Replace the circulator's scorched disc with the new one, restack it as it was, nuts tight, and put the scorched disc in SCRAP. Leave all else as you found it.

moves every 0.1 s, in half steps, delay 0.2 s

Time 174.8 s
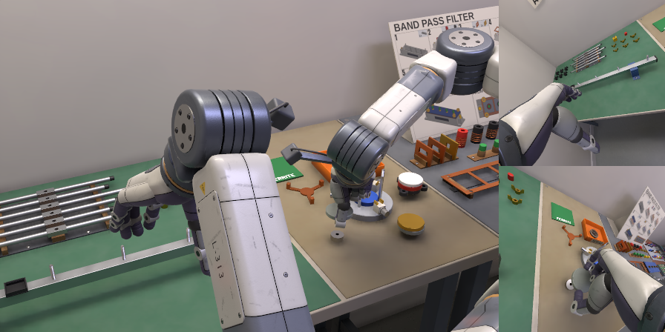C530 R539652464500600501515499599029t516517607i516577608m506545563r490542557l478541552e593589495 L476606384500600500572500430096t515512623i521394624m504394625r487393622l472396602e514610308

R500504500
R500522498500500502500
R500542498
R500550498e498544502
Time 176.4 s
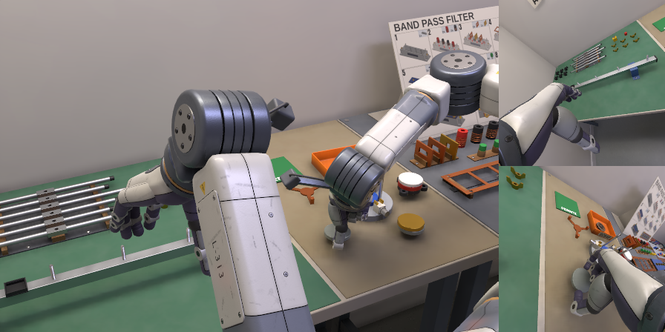C530 R539663464500600501515499599030t516516607i516579610m506545563r490542557l478541552e592599494 L476606385500600500572500430096t515512623i521394624m504394625r487393622l472396602e514609307

Rt500496505i500501501m500499503r500499502l500500502
R500494500t500498503m500499506l500499504
R500486500r500499506l500499503
R500478500i499501499m500500506r500500504l501498503
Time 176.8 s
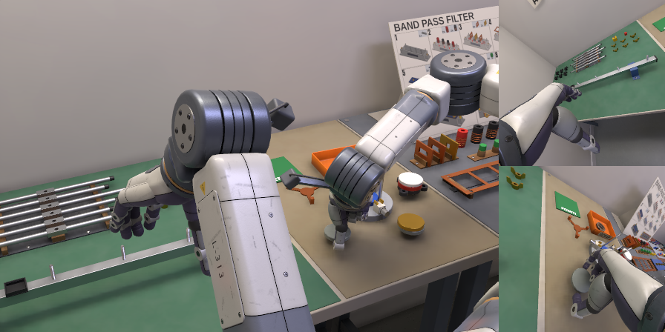C530 R539663464500600501515499599037t515511612i516582615m506544565r491541558l478541553e592599494 L476606385500600500572500430096t515512623i521394624m504394625r487393622l472396602e514610307

R500478500m500500505r500500503l501499504e500480500
R500484498m500500504r500500502e498480498
R500492498m500500503l500500502e498488498
R500498500r500500502l500500502e500496500
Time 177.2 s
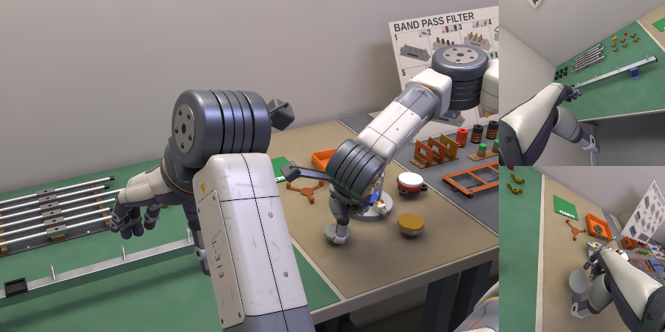C530 R539659464500600501515499599037t515511614i515582614m506544572r491540562l479539557e593597495 L476606385500600500572500430096t515512623i521394624m504394625r487393622l472396602e514610307

Rr500500502l500500501e500500500
hold
Ri500500501
Rt501498502i500503504r499500501
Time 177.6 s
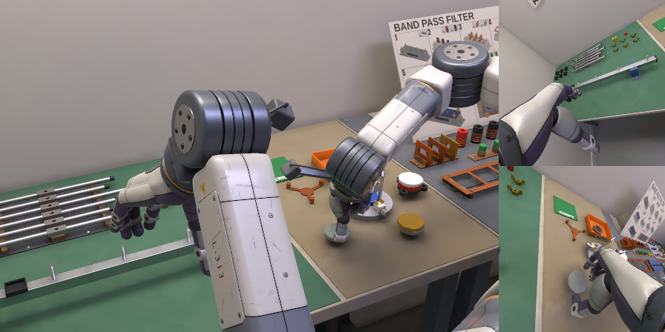C530 R539659464500600501515499599037t515511614i515583614m506544574r491540565l479539559e592595494 L476606385500600500572500430096t515512623i521394624m504394625r487393622l472396602e514610308

Rt502492508i499510509
Rt502484510i500518509
Rt499481507i501518506
Rt500486503i501509502
Rt500492500i501505500
